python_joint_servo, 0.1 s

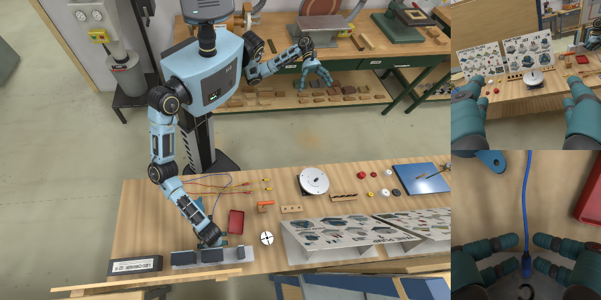R joints 20 33 -11 70 35 -87 -53, 477 -409 30, 0 0 -100, 63 78 0, 15, tips 19 -15 108, 19 15 108, -19 17 108, -19 -17 108. L joints -12 18 63 123 -82 97 -153, 362 399 361, 75 -59 -31, -66 -72 -22, 112, tips 19 66 131, 19 -66 131, -19 -66 131, -19 66 131. Torso joints 873. Base. Camera 589 -459 1051, -35 37 -86, 71 70 1
right.servo_j([0.343, 0.584, -0.200, 1.218, 0.616, -1.510, -0.925])
right.gripper.move(0.015)
right.move_thumb(0.019, -0.015, 0.108)
right.move_index(0.019, 0.015, 0.108)
right.move_middle(-0.019, 0.017, 0.108)
right.move_ring(-0.019, -0.017, 0.108)
left.servo_j([-0.217, 0.319, 1.093, 2.150, -1.437, 1.687, -2.666])
left.gripper.move(0.112)
left.move_thumb(0.019, 0.066, 0.131)
left.move_index(0.019, -0.066, 0.131)
left.move_middle(-0.019, -0.066, 0.131)
left.move_ring(-0.019, 0.066, 0.131)
torso.move(0.873)
base.move(0.000, 0.000, 0.000)

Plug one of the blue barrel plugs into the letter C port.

right.servo_j([0.344, 0.583, -0.201, 1.218, 0.615, -1.509, -0.925])
right.gripper.move(0.028)
right.move_thumb(0.019, -0.022, 0.109)
right.move_index(0.019, 0.022, 0.109)
right.move_middle(-0.019, 0.022, 0.109)
right.move_ring(-0.019, -0.022, 0.109)
